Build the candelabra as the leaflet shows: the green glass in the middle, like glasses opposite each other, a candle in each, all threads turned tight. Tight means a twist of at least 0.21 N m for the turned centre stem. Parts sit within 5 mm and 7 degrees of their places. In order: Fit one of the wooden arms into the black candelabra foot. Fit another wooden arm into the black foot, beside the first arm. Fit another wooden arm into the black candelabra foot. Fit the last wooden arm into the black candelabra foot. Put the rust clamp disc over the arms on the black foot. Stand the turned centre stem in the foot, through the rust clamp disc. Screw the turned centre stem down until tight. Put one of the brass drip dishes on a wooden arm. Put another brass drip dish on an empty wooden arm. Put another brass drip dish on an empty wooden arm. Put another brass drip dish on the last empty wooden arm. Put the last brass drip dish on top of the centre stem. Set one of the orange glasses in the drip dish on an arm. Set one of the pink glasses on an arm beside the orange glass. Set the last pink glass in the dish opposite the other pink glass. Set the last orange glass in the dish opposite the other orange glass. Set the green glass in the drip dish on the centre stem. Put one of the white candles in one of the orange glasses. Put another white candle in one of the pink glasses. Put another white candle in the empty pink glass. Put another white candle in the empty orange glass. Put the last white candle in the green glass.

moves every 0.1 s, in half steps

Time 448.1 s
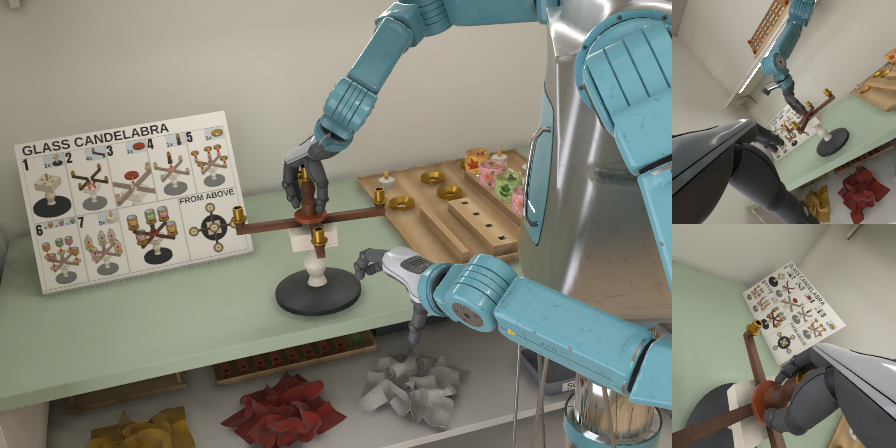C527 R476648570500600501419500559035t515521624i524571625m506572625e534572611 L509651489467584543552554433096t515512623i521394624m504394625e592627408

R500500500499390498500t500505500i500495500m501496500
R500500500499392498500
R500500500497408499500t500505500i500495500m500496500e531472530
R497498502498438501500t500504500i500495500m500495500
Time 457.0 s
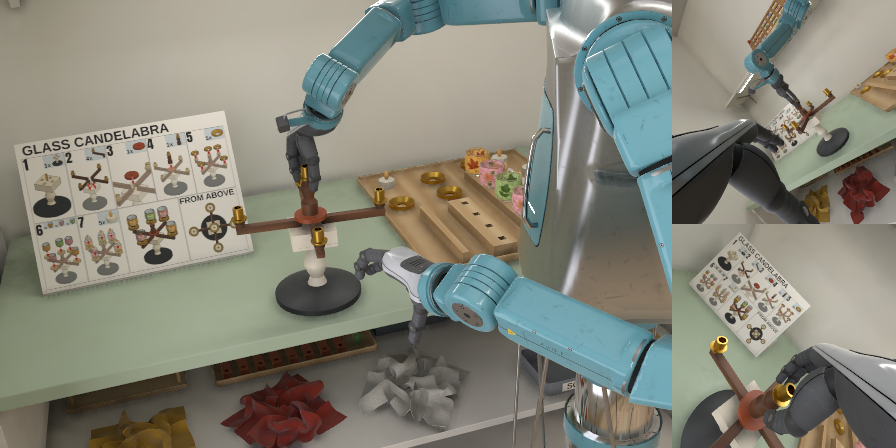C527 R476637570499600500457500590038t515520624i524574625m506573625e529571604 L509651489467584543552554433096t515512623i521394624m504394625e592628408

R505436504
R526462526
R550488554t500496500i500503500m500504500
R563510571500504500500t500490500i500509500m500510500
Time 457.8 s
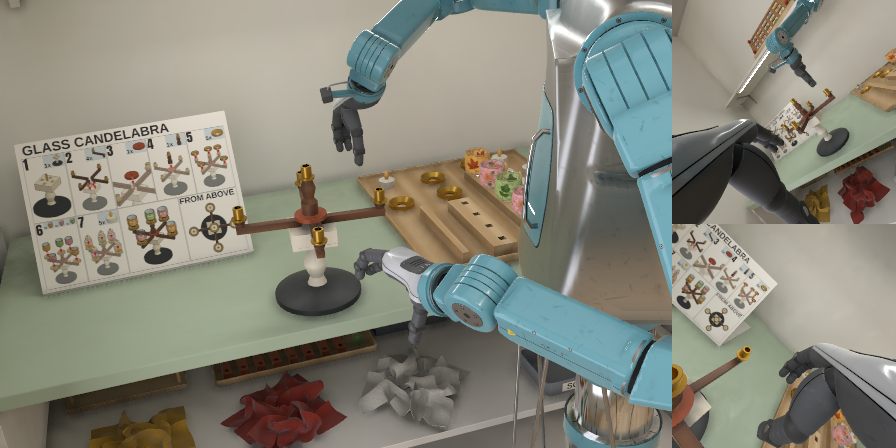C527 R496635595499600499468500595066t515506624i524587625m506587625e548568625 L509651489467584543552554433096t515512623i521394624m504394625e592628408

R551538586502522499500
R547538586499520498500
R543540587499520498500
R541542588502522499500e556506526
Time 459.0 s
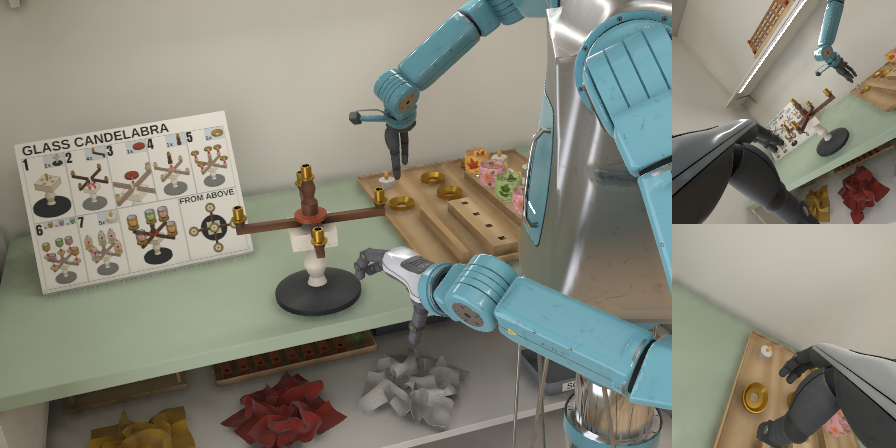C527 R518667652500600500516500599066t515506624i524587625m506588625e573577637 L509651489467584543552554433096t515512623i521394624m504394625e592628408

R507564552500516500500
R503554531501510502500
R500542514e476516489
R500522504e484508493
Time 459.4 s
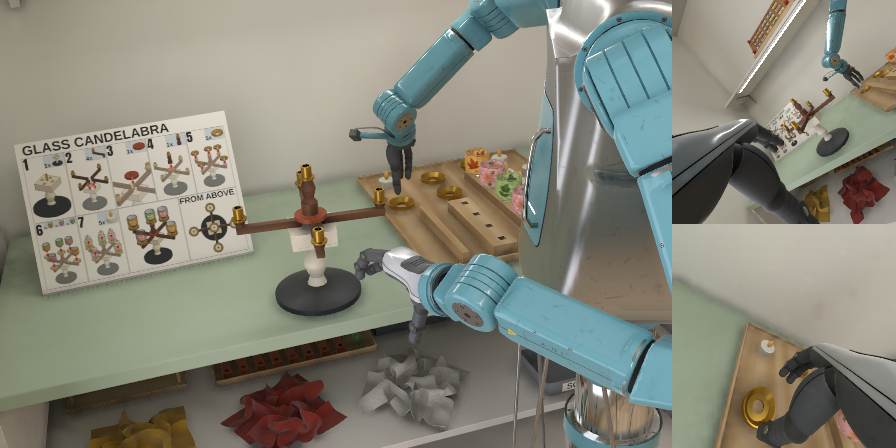C527 R518678658500600500522500598066t515506624i524587625m506588625e568582635 L509651489467584543552554433096t515512623i521394624m504394625e592628408

R498506501500502500500
hold
R499500498500500500500
hold
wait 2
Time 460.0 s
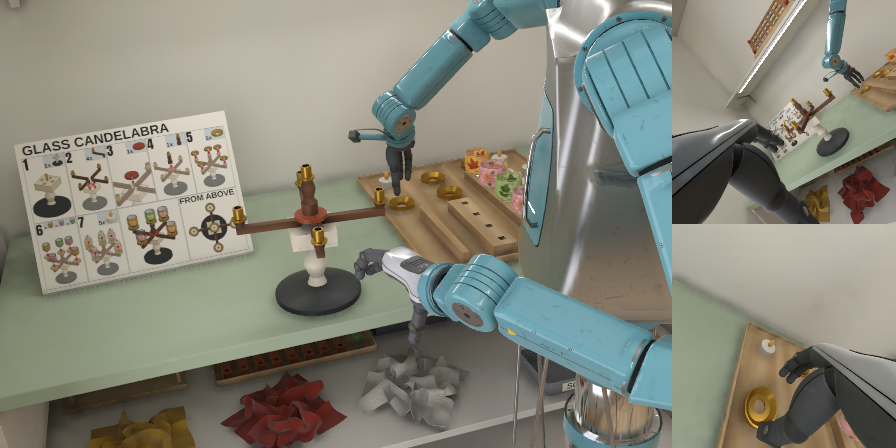C527 R518678658500600500522500597066t515506624i524587625m506588625e568582634 L509651489467584543552554433096t515512623i521394624m504394625e592628408

R502512499
R502524499
R500538500
R497542499500498500500
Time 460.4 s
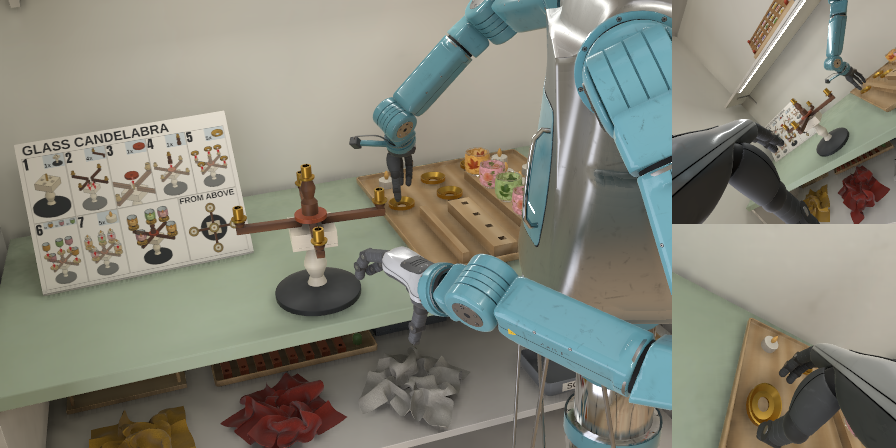C527 R518682658500600500522500597066t515506624i524587625m506588625e566585633 L509651489467584543552554433096t515512623i521394624m504394625e592628408

R499536498
R500526500t500505500i500496500m500497500
R501514502t500507500i500494500m500495500
R500508500t500507500i500494500m500495500
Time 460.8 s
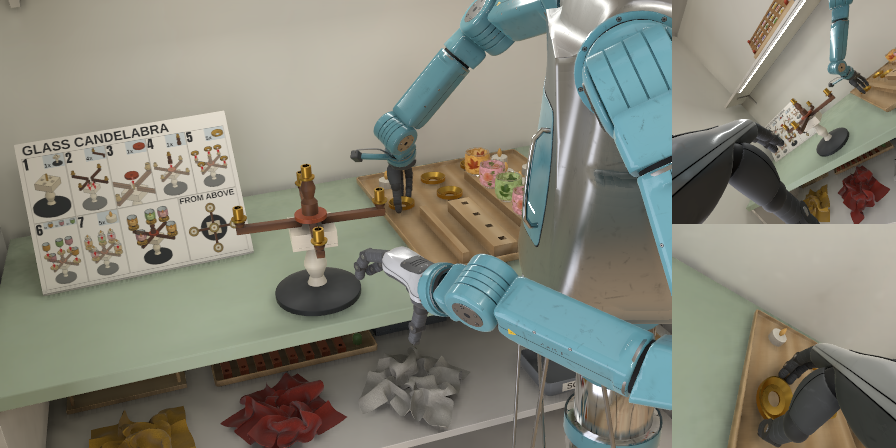C527 R518689657500600500521500598060t515509624i524584625m506585625e564589631 L509651489467584543552554433096t515512623i521394624m504394625e592628408

Rt500506500i500494500m500495500
Rt500500501i500500501m500495500
Rm500499500
Rt501505500i500498500
Rt501509499i500496499m500499499
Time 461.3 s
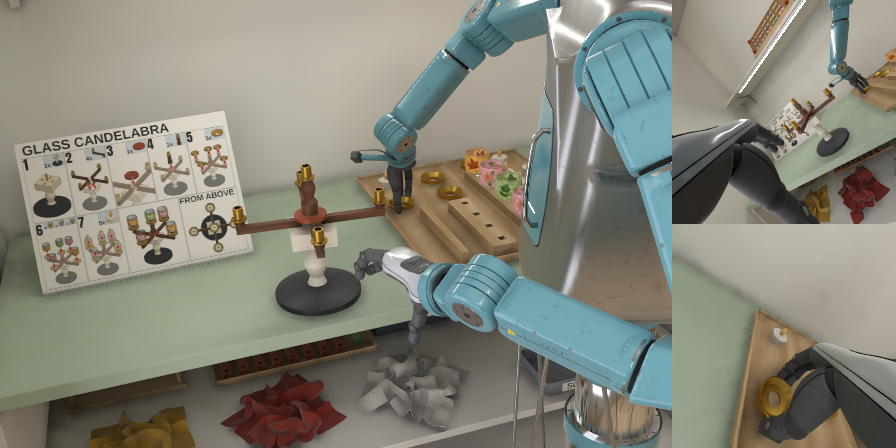C527 R518690657500600500521500598055t515511625i524582626m506582625e564589630 L509651489467584543552554433096t515512623i521394624m504394625e592628408

hold
Ri500496500m500496500
hold
Rt500506500i499495500
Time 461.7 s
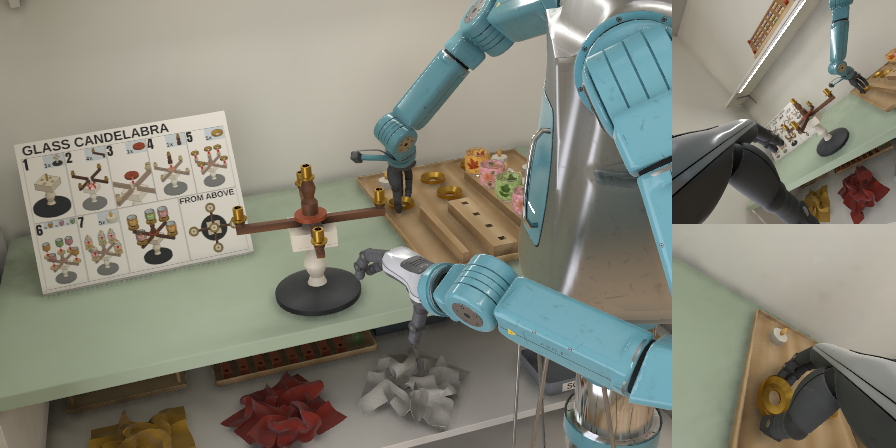C527 R518690658500600500521500598053t515513624i524582625m506582625e564589630 L509651489467584543552554433096t515512623i521394624m504394625e592628408

hold
R500496500
R499482498
R494464499
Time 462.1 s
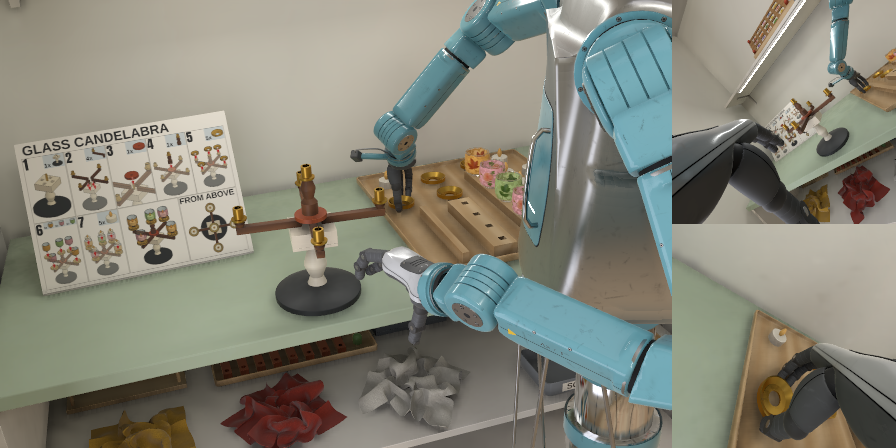C527 R518688657500600500521500598053t515512624i524581626m506581625e564588631 L509651489467584543552554433096t515512623i521394624m504394625e592628408

R475444494
R456430490e489468505
R436428481e471470495
R425432474
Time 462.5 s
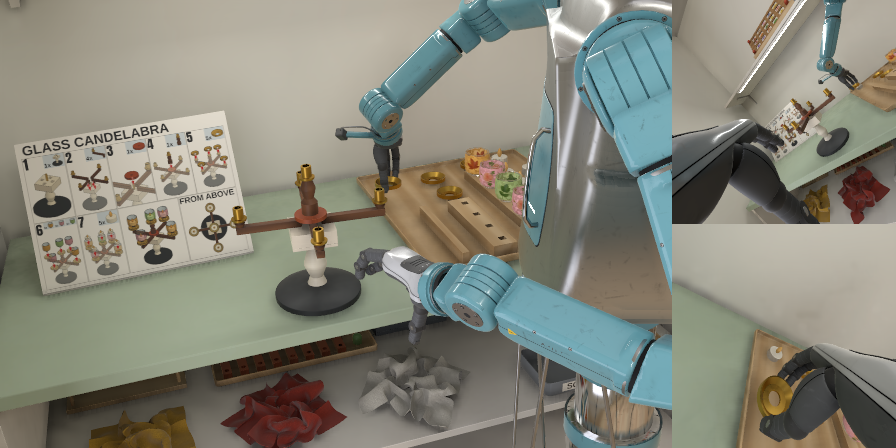C527 R509674655500600500521500598053t515512624i524581626m506581625e562582632 L509651489467584543552554433096t515512623i521394624m504394625e592628408

R420436467
R419440461
R420444456
R420446451
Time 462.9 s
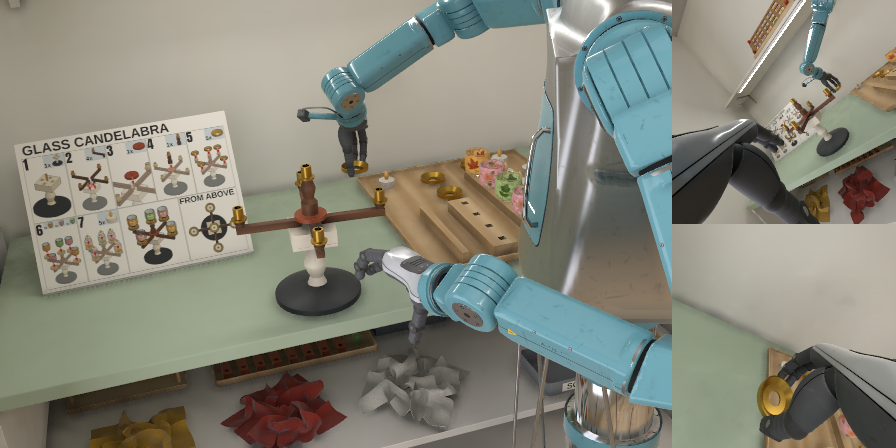C527 R494663648500600500522500598053t515512624i524581626m506581625e552579626 L509651489467584543552554433096t515512623i521394624m504394625e592628408

R421450446500492500500
R423452442500482500500e449480461
R426454438501476502500
R430458433501472502500
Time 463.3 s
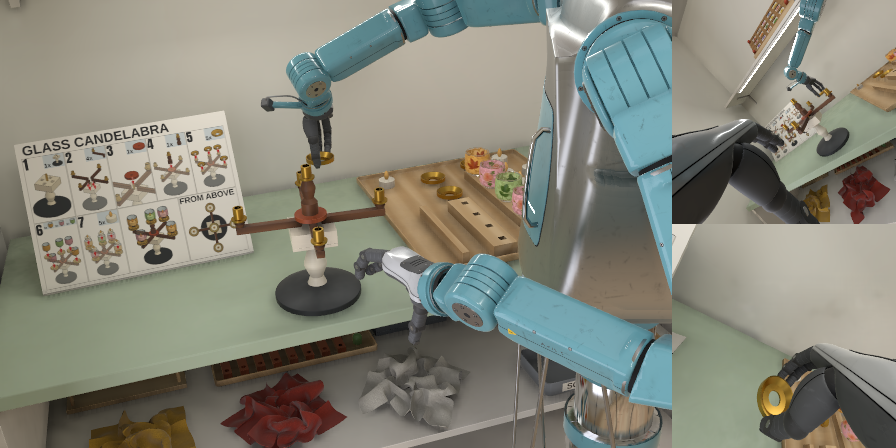C527 R477652636500600500513500599053t515512624i524581626m506581625e540576618 L509651489467584543552554433096t515512623i521394624m504394625e592628408

R434462428500470500500
R435462423500470500500
R439466418500472500500
R444468415500472500500e467482455
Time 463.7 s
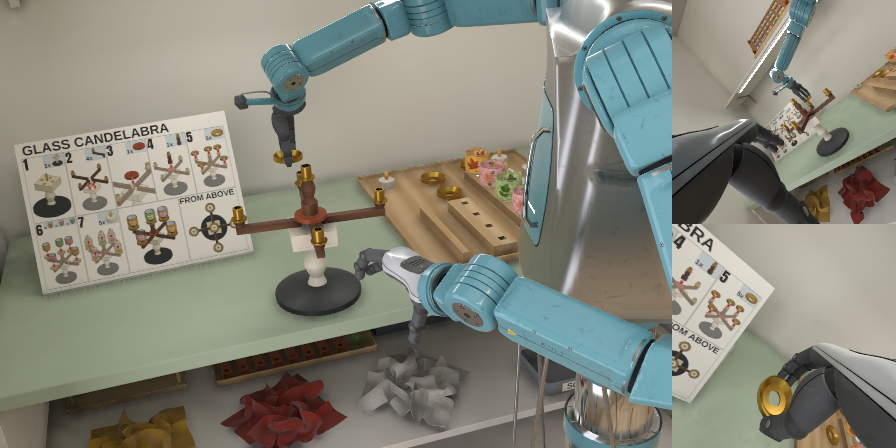C527 R461642618500600500489500599053t515512624i524581626m506581625e533574609 L509651489467584543552554433096t515512623i521394624m504394625e592628408

R450472409501470502500e471482457
R456474407501470502500e473488458
R461480404498470501500e471492454
R464484402498470501500
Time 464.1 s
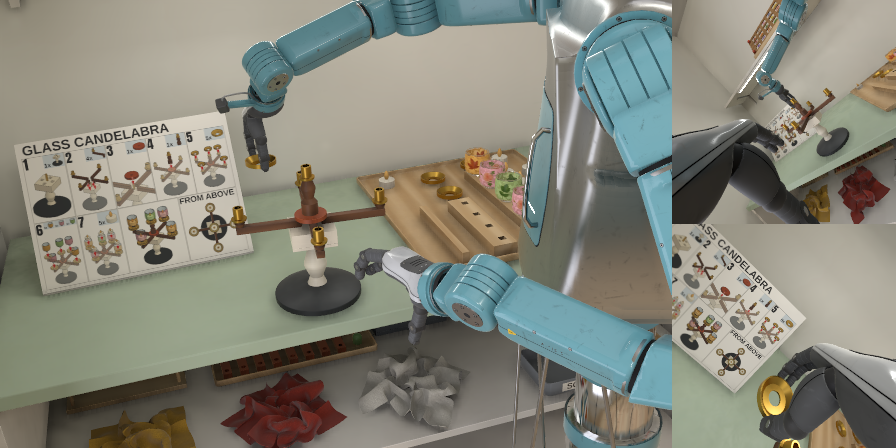C527 R451637598500600500467500594053t515512624i524581626m506581625e526570599 L509651489467584543552554433096t515512623i521394624m504394625e592628408

R471488398500470500500
R477492396500472500500
R485502396500472500500
R491510402500474500500e487502456
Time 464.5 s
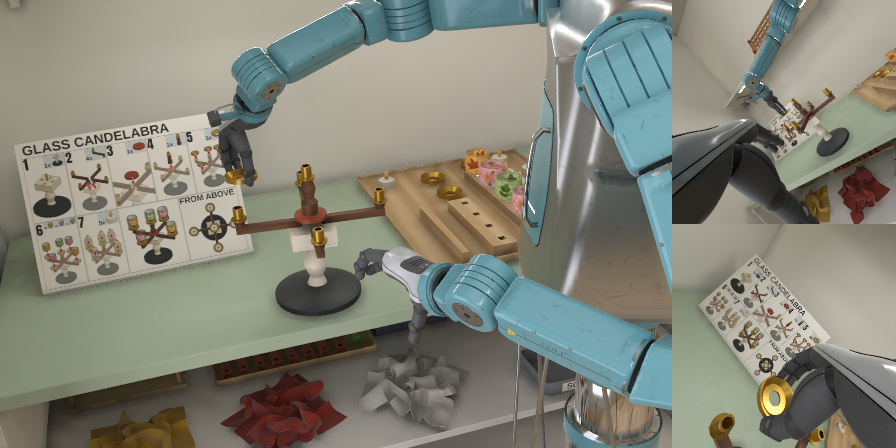C527 R446635578500600500449500586053t515512624i524581626m506581625e522571589 L509651489467584543552554433096t515512623i521394624m504394625e592628408

R498516428500482500500
R500518458498492501500
R500514481
hold
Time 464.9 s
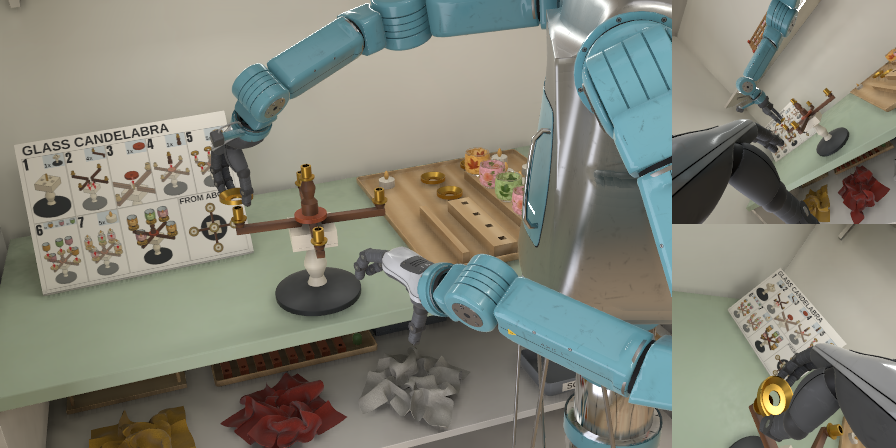C527 R445639564499600500440500580053t515512624i524581626m506581625e521572583 L509651489467584543552554433096t515512623i521394624m504394625e592628408

R500500500500500500500
hold
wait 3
R499502503502500499500
R499506503502500496500
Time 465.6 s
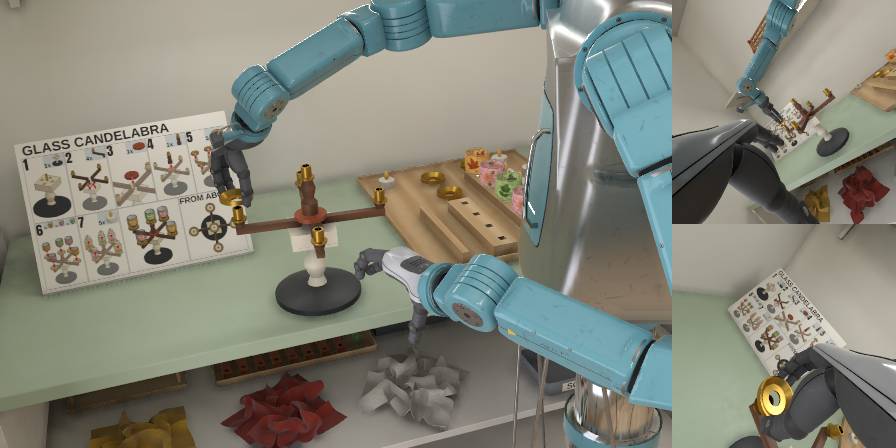C527 R445639564500600501440500580053t515512624i524581626m506581625e521572583 L509651489467584543552554433096t515512623i521394624m504394625e592628408

R498510501502500496500
R497510499
R500512500502500499500
R500512500
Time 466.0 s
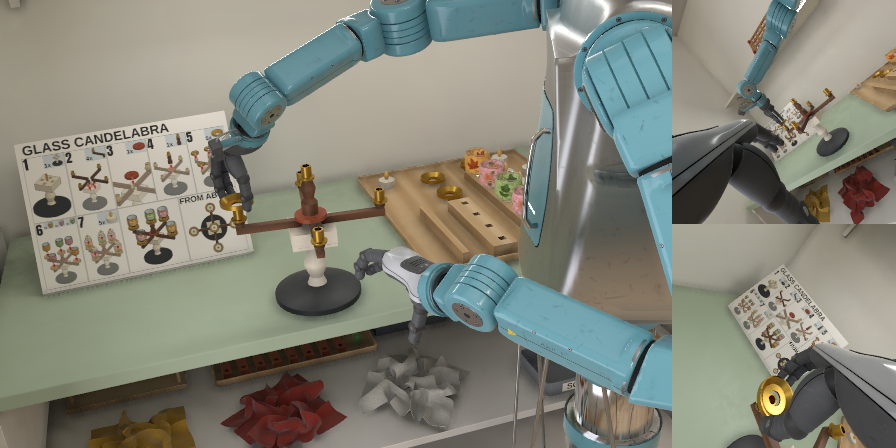C527 R445641564502600502440500580053t515512624i524581626m506581625e520574581 L509651489467584543552554433096t515512623i521394624m504394625e592628408

R500510500
R500508500
R500510500
R500510500
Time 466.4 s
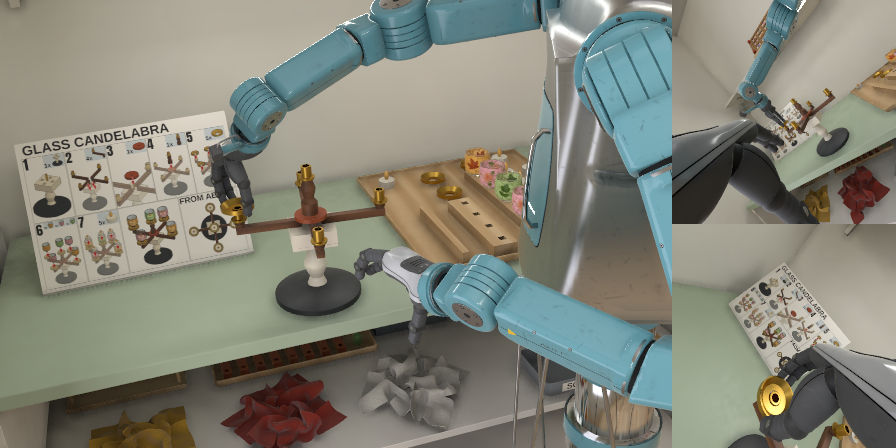C527 R445644565502600502440500580053t515512624i524581626m506581625e520575580 L509651489467584543552554433096t515512623i521394624m504394625e592628408

R500510500
R500510500
R500510500
R500510500
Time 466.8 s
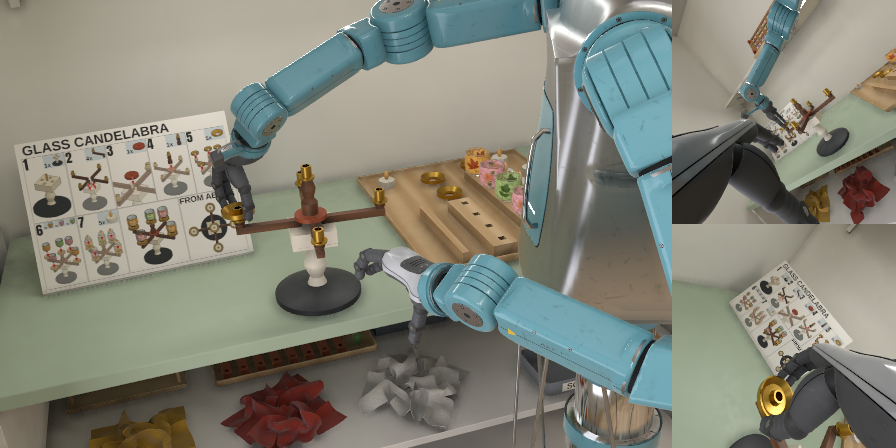C527 R445646565502600502440500580053t515512624i524581626m506581625e520577580 L509651489467584543552554433096t515512623i521394624m504394625e592628408

R500510500
R500508500
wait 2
Rt500505500i500497500m500498500
Rt500502500i500499500m500499500
Rt500499500i500501500m500501500
Rt500499500i500501500
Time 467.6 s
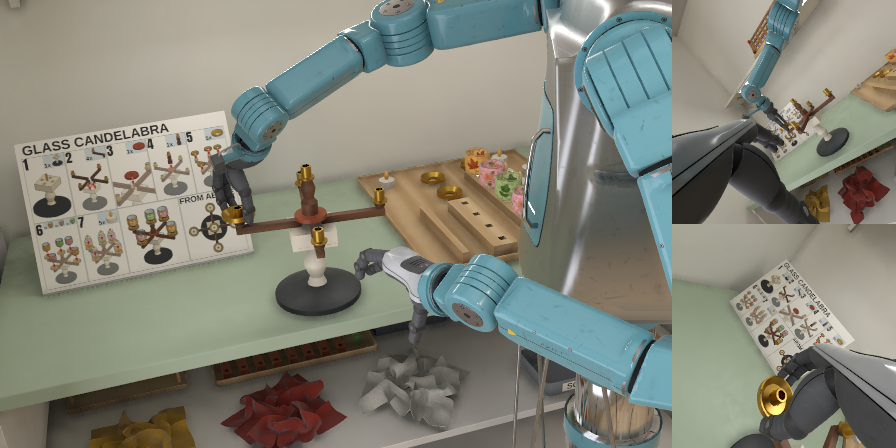C527 R445647565502600502440500580054t514512624i524581626m506581626e520578579 L509651489467584543552554433096t515512623i521394624m504394625e592628408

Rt500498500i500502500m500502500
Rt500497500i500503500m500503500
Rt500494500i500506500m500506500
hold
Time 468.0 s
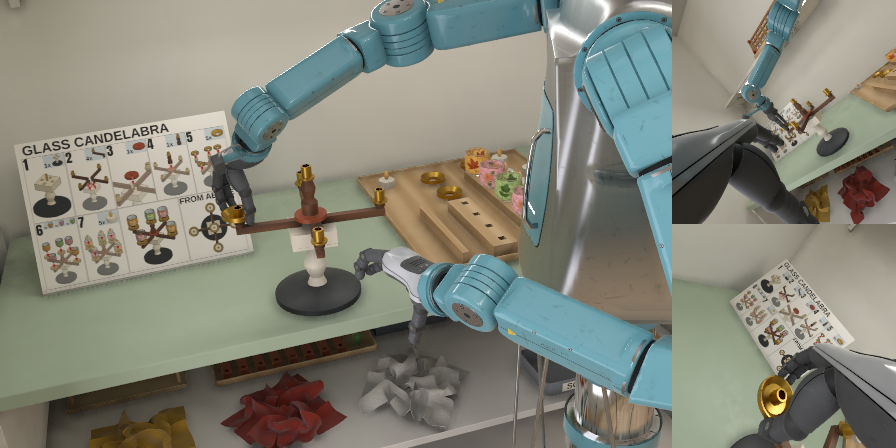C527 R445647565502600502440500580062t514508624i524585626m506585626e520578579 L509651489467584543552554433096t515512623i521394624m504394625e592628408

Rt501497500
hold
R500496500
R500480500
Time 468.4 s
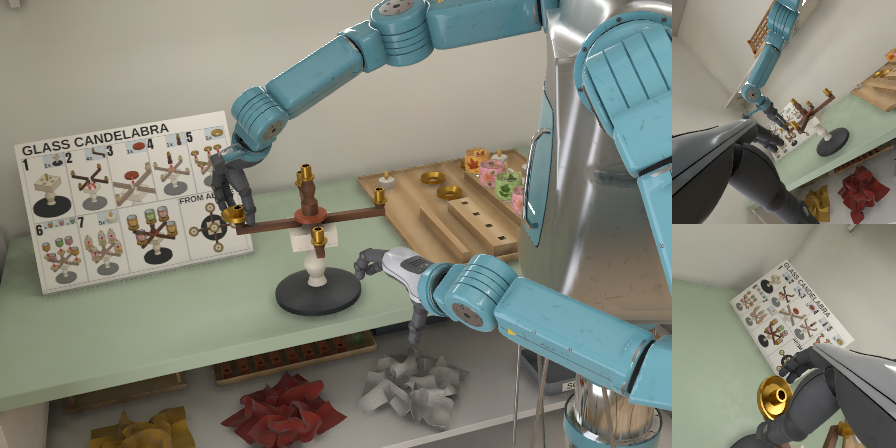C527 R445647565502600502440500580068t515505624i524588626m506588625e520578579 L509651489467584543552554433096t515512623i521394624m504394625e592628408

R502458503500502500500
R513442520500512500500e505460530
R528440544500524500500t500501500e510456546
R545454568500530500500e517464565
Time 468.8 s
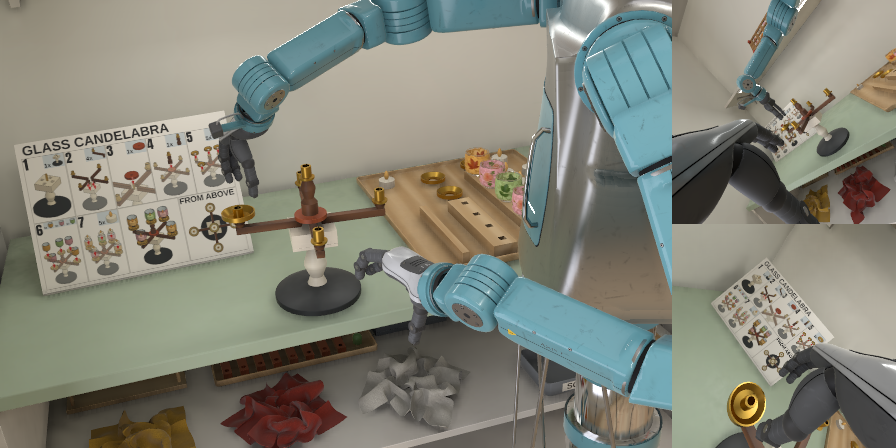C527 R449635571501600502450499586067t515506624i524588626m506588625e521570586 L509651489467584543552554433096t515512623i521394624m504394625e592628408

R558476584500534500500
R564492590500536500500
R568502590500536500500
R570508589500536500500
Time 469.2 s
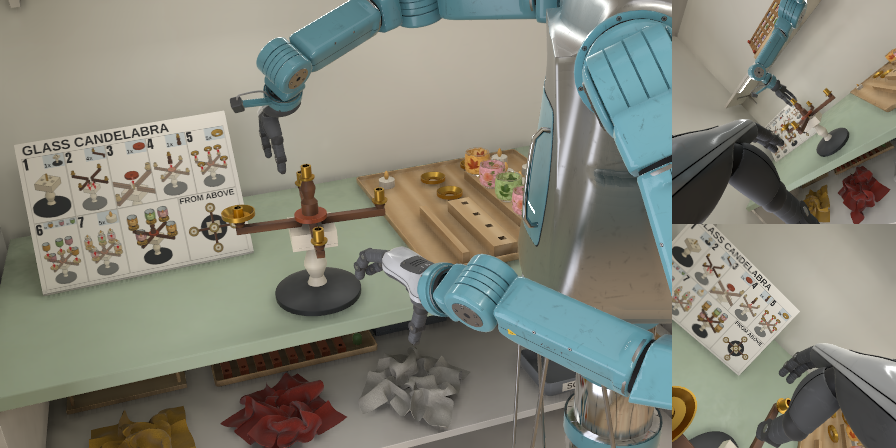C527 R463633590501600501474499597067t515506624i524588626m506588625e528568602 L509651489467584543552554433096t515512623i521394624m504394625e592628408

R569514587500536500500e538498561
R570518586502536499500
R571520583502536499500
R573524582500536500500
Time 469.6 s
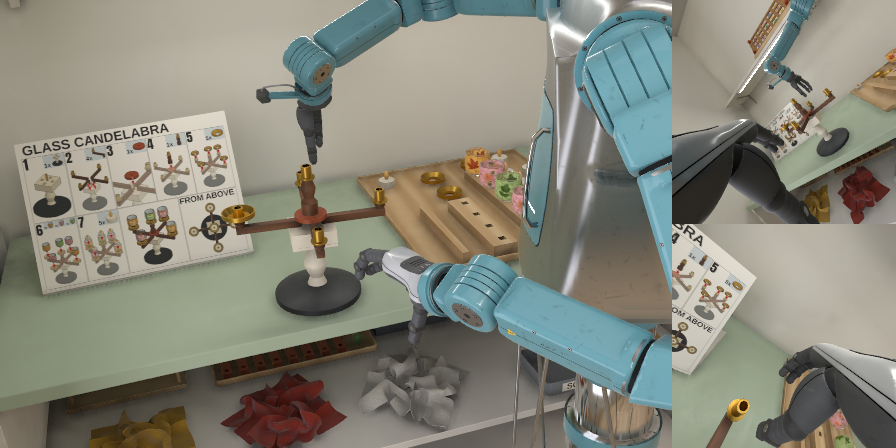C527 R477637606501600502498498600067t515506624i524588626m506588625e538568616 L509651489467584543552554433096t515512623i521394624m504394625e592628408

R573528579500536500500
R575530578500536500500
R574532576500534500500e552508541
R574532576500534500500e548506536
